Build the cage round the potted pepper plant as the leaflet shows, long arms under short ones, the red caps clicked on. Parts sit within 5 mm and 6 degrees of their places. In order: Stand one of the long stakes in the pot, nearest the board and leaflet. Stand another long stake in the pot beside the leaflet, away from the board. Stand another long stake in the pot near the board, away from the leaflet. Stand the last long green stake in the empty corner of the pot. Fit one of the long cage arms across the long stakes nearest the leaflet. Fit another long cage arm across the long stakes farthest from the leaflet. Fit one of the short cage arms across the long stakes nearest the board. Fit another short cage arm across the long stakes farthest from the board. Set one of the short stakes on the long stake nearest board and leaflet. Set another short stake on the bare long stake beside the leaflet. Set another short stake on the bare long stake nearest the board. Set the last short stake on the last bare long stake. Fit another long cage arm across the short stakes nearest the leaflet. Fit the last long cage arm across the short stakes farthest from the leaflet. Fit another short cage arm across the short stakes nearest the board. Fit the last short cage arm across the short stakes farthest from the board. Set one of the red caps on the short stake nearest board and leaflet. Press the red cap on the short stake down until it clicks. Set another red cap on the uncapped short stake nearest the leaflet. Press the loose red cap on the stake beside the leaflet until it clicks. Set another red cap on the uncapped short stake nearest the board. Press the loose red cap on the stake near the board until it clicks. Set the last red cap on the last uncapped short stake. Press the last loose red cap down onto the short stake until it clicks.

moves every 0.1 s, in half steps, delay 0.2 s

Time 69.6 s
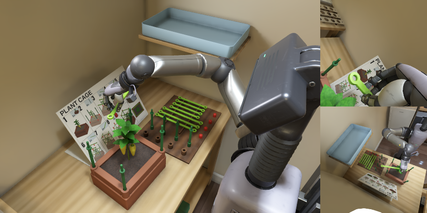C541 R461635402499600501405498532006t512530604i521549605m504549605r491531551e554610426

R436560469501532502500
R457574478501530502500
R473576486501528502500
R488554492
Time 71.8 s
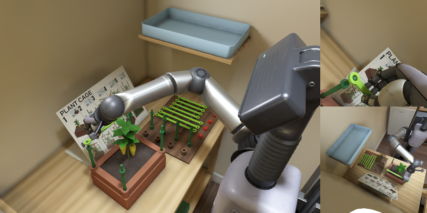C541 R445660395498600502420497559006t512530604i521549605m504549605r491531551e532614415

R503520497
hold
R500502497
hold
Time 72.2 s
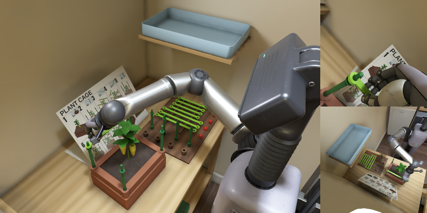C541 R445664395498600502420497559006t512530604i521549605m504549605r491531551e532615416

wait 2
R500502497t501513496i499493498m500494498
R500506497t500501500i500499500m500499500
Rt500498500i500501500m500501500
Rt500498500i500503500m500503500
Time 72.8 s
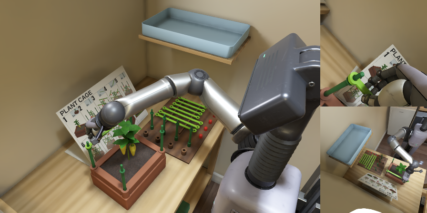C541 R445664395498600502420497559007t512530605i521549605m504550606r491531551e532616415

R502498499t500497499i500504499m500504499
R502488499500498500500i500504500
R502456499500492500500i500502500m500501500r500500501e511490504
R504422502500486500500i499501500m501500500r500502503e517480505
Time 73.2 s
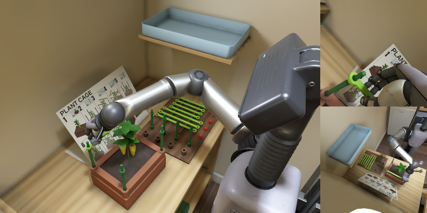C541 R445665395498600502420497559012t512527605i521552605m504552606r491531551e532616415

R509394508500476500500e529472510
R517386517500468500500r500502503e538470515
R527394527500466500500m501500500e546476522
R536412535500468500500r500501502
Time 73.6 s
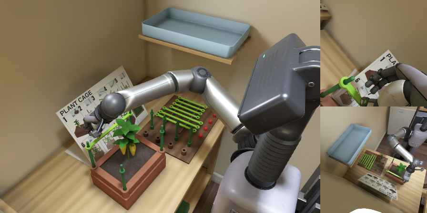C541 R445653396498600502414497552016t512525604i520554605m504553605r491532553e536612417

R545434543500470500500
R555456548500472500500
R565480558500468500500
R577502566499466498500e586534552
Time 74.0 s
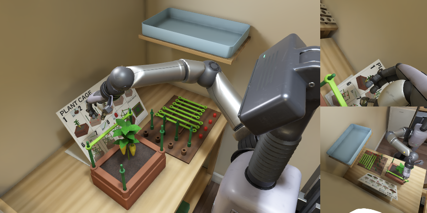C541 R451639402498600501406497535016t512525604i520554605m505553605r491533555e545610422

R584526571499462498500e594550553
R586546574499460498500e597558547
R586562574500458500500e601564539
R586574574502456499500
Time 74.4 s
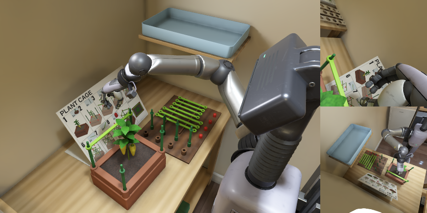C541 R464640413498600500401498515016t512525604i520554605m505553605r491534556e560617430

R588582573502456499500
R586586572502454499500
R588588570499454498500
R587590569500454497500
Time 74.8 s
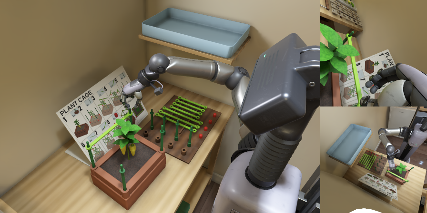C541 R477650424498600500400498493016t512525604i520554605m505553605r491534556e573625434

R587590569502454499500
R587588569502454499500
R589584569502454499500
R595580570502454499500
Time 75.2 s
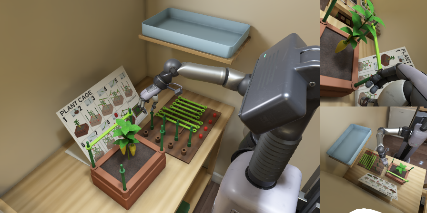C541 R492665436499600499406498467016t512525604i520554605m505553605r491534556e586632434

R599572569500454500500
R602566569500454500500
R603562566502454499500
R600562563502456499500
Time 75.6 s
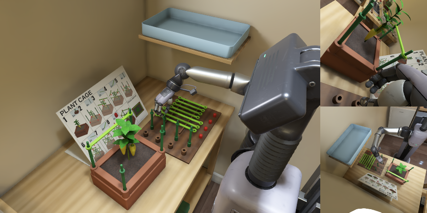C541 R508679448499600499417499444016t512525604i520554605m505553605r491534556e593636433

R594562555502460499500
R583564546502464499500
R570570533502468499500
R559578525502474499500
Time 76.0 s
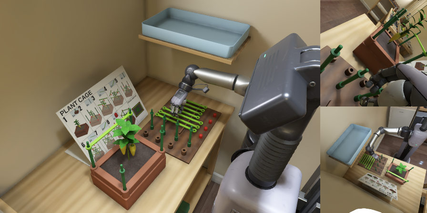C541 R527692460499600499436499423016t512525604i520554605m505553605r491534556e594638432

R543584514
R525582508e486526499
R513560503
R504532499
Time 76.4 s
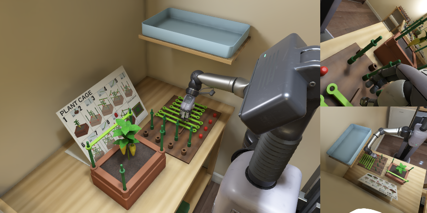C541 R536703464500600499447499415016t512525604i520554605m505553605r491534556e593640433

hold
hold
hold
R499512498
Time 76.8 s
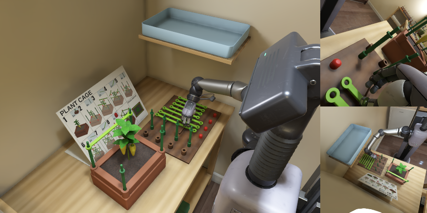C541 R537711464500600499447500415016t512525604i520554605m505553605r491534556e591643433

R499526498
R500534497
R500530497
R500522497
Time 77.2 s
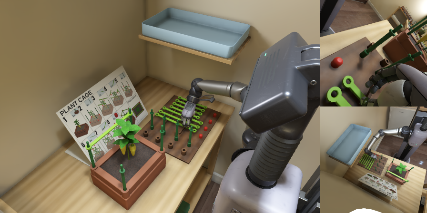C541 R537714464500600499447500415016t512525604i520554605m505553605r491534556e590644433

R500514497
hold
hold
hold
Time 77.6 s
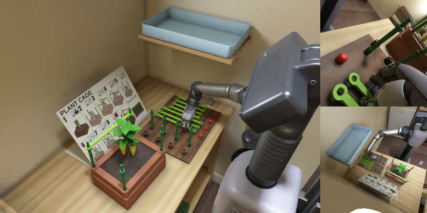C541 R538718464500600499447500415016t512525604i520554605m505553605r491534556e589645433

R499498498503498500500t500503500i500497500m500496500
Ri500496500m500495500
Rm500495500
R500498500t500503500i500496500m500495500
Rt500499500i500496500m500500499
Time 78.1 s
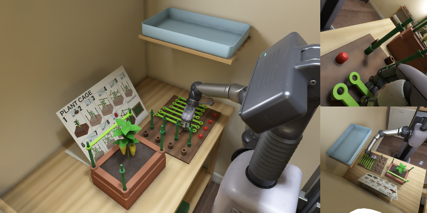C541 R537718464500600500448500415011t512527604i520551605m505550605r491534556e589645433

Ri500495500m500501499
Rt501505499i499499500m500497499
R499500498t502516495i498496498m499492497r500500498
Rt503525490i498492496m499487495
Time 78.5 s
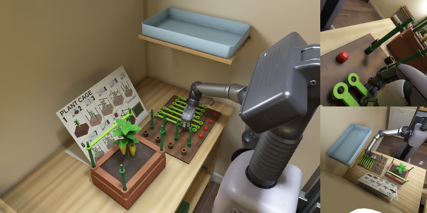C541 R537718465500600501448500414011t512526604i521548606m505550605r491534556e589645433

Rt503525489i498489495m499487494r500500497
Rt503523490
Rr500500498
Rr500500498
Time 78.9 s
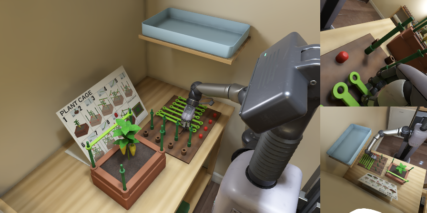C541 R537718465500600501448500414006t513529604i520548605m505548605r491534553e589645433

Rt502523490r500500498
Rr500497500
hold
hold
Rr501498502
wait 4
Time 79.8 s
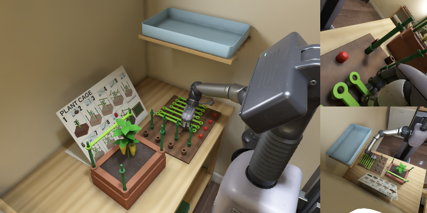C541 R537718465500600501448500414006t513529604i520548605m505548605r492529553e589645433

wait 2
R500484497
R500468497
R500448497
R500436497
R499436498
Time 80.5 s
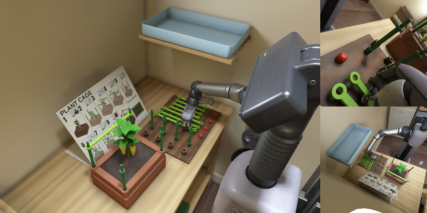C541 R537715465500600501448501415006t513529604i520548605m505548605r492529553e591643433

R499446498
R499466498
R500482497
hold
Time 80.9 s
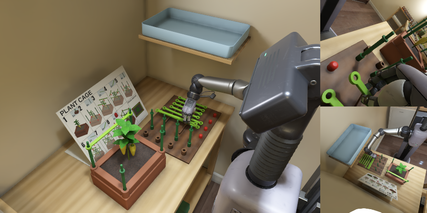C541 R537706465500600501448501414006t512529604i520548605m505548605r492529553e593641433

hold
hold
R496480495501508502500
R493460488501514502500
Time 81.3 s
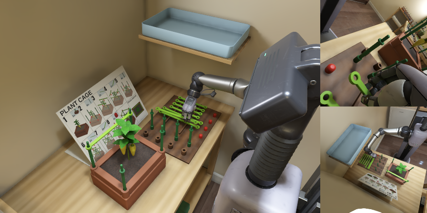C541 R537704464500600501448500414006t512529604i520548605m505548605r492529553e593641432

R484438474501522502500
R476426458500528503500
R464418439500534503500
R455414426500540503500
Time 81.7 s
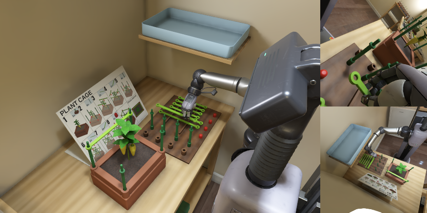C541 R535696461499600501439501420006t512529604i520548605m505548605r492529553e599639431

R446414415500542503500
R443414407500544503500
R442414406500544503500
R443412404500546503500
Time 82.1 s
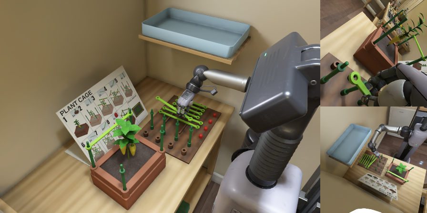C541 R527682448498600502423500437006t512529604i520548605m505548605r492529553e607637427

R443410404500546503500
R443410404500546503500
R444410406500546503500
R444410406500546503500
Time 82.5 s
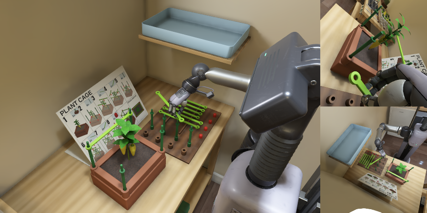C541 R518669435498600503410499456006t512529604i520548605m505548605r492529553e609636426

R444410406500546503500
R444412406500546503500
R443416404501546502500e409464527
R441420401501546502500e388456524
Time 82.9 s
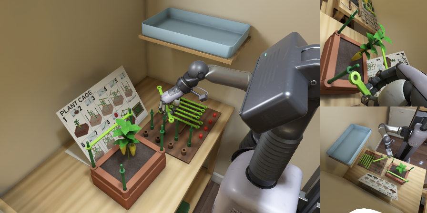C541 R508652418497600505401498484006t512529604i520548605m505548605r492529553e601632430

R437428397501546502500e372446516
R434438394501546502500e362436504
R434454394501544502500
R433468395501542502500
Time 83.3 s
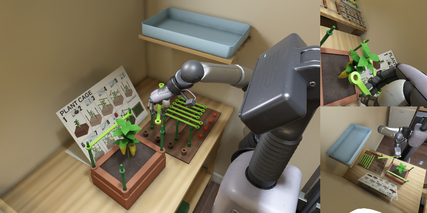C541 R497640401498600506401498511006t512529604i520548605m505548605r492529553e581624433

R435484401501538502500
R439498408501536502500e381444452
R446514418501534502500e394462452
R454528427501530502500
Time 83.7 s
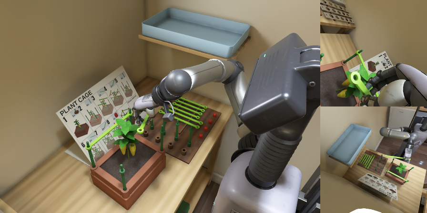C541 R486636385500600508406497533006t512529604i520548605m505548605r492529553e558612428

R461542439501528502500
R468556451501526502500
R477568465501524502500
R487572477501522502500e456518481
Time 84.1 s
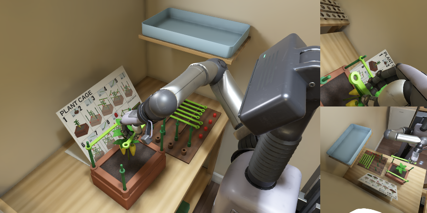C541 R480641375500600508412496547006t512529604i520548605m505548605r492529553e546609422

R494552487
R498528494
hold
hold
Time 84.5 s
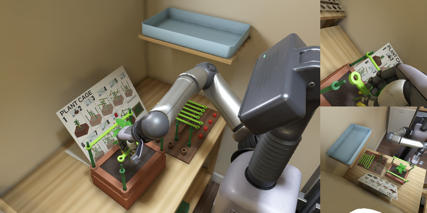C541 R477652372501600509418496557006t512529604i520548605m505548605r492529553e538611418

hold
R500514497
R499528496502502499500
R500532497
R500522497
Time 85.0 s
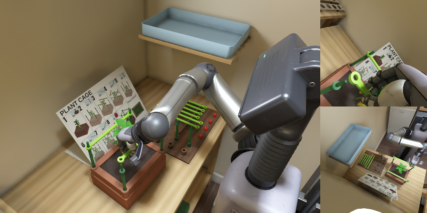C541 R477652372501600509418496557006t512529604i520548605m505548605r492529553e538611418

R500514497
R500510497
R500510497
R500510497
